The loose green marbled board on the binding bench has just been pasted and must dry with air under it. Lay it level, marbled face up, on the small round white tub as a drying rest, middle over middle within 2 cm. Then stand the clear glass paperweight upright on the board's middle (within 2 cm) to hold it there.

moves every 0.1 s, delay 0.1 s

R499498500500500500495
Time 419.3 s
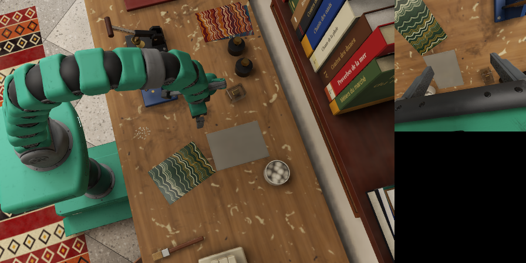C573 R500769351500600500472500596110e454667335

R499501497502501500500
R497506491506504499488
R496511484511506499500
R494514480514508500491
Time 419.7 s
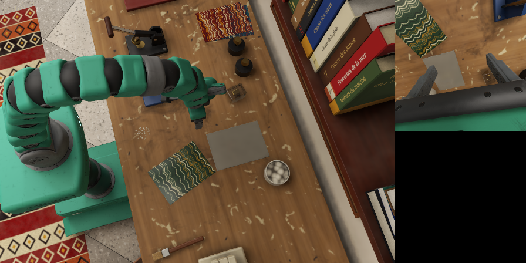C573 R500772348500600506476494597096e455668331

R493517477516509500500
R493517477517510499491
R493516477517510499500
R494516478517510499492
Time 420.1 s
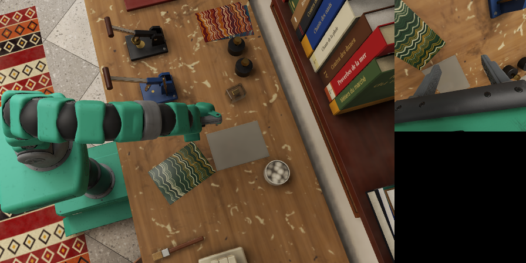C573 R497779339503596529488472595078e454674308

R493516478517510500500
R494516476517510499491
R495515476517510499500
R495515476516510499491
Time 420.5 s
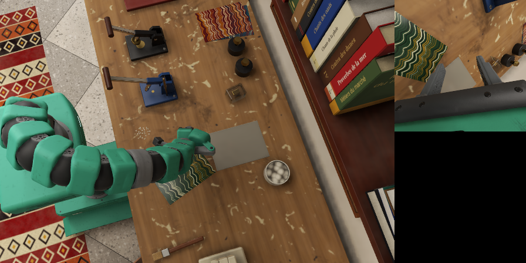C573 R495787330510586551501449586061e448688283

R495516476516510500500
R495517476516509500491
R494517475516509500500
R494517476516509500497e489531470
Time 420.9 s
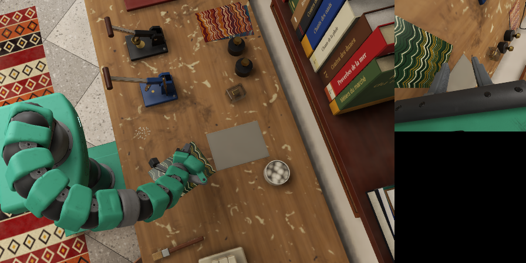C573 R494794320518571568512430570043e438706263

R495523480514508500500e500527477
R497531486509506500500e508528484
R497530493504503500500e510527493
R498526497501501500500e511519498
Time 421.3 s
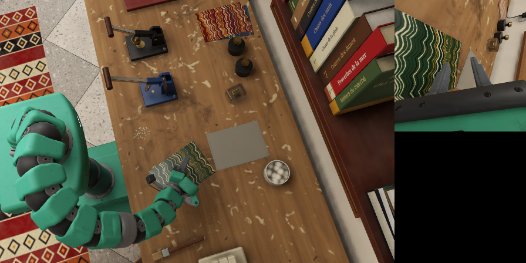C573 R492805312526557577518418554040e436720252

R499517499e512509500
Re508502500
hold
R499498500
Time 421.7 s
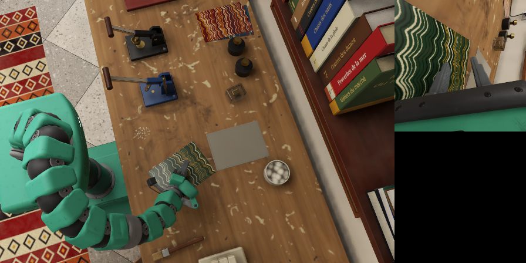C573 R492811312527557578518418554040e439725251

hold
hold
R499498500
R498497500
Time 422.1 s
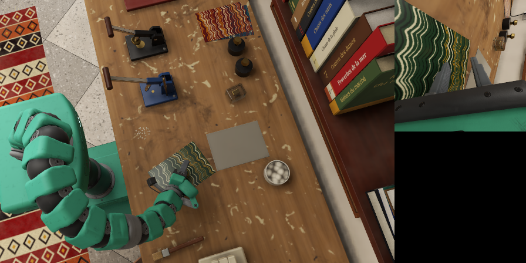C573 R492811312527557577518418554040e439725251

hold
hold
hold
hold
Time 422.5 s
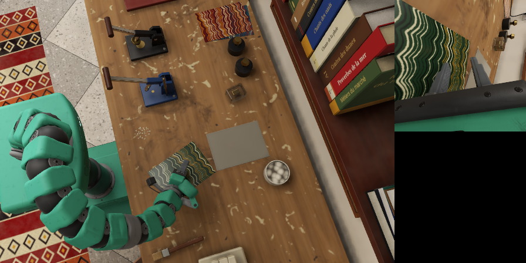C573 R492811312527557577519418554040e439725251

R499501500
R499503500
R499505500
R499505500
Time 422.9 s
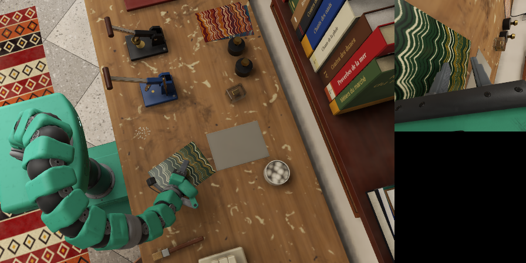C573 R492812312527557577518418554040e439726251

R499505499
R499504499e506504500
R499505500e507501500
R499498500e498502501
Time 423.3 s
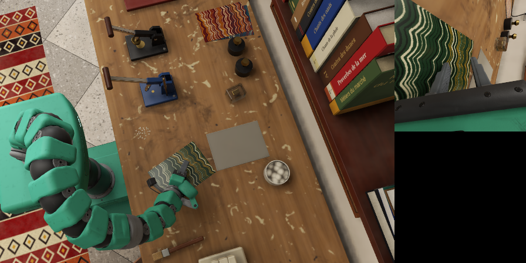C573 R492814312527557578518418554039e440727252

R500497500e497500501
Re501500501
hold
hold
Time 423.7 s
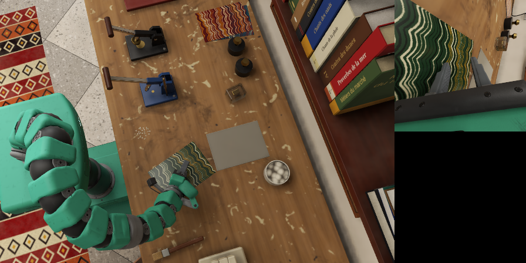C573 R492814312527557577519418554040e440727252

hold
R491500498
R482502495e490501490
R474502493
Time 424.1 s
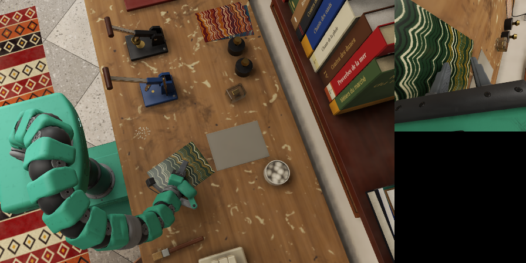C573 R490814311527558577518418555039e439727251

R471501492
R470501491
R470501491
R470501491
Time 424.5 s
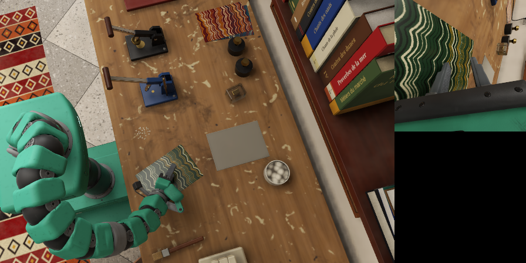C573 R479814308528557577518418554039e430727245

R470501490
R469501492
R469500492
R470500491
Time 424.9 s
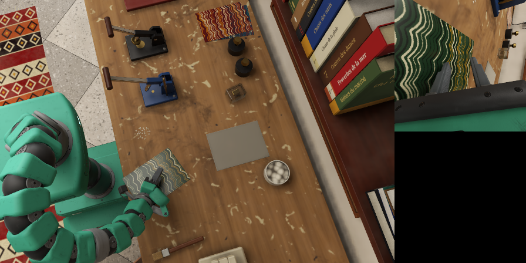C573 R467815305528557577518418554039e419727239

R470501491
R470501492
R471501492
R476501492500499501500
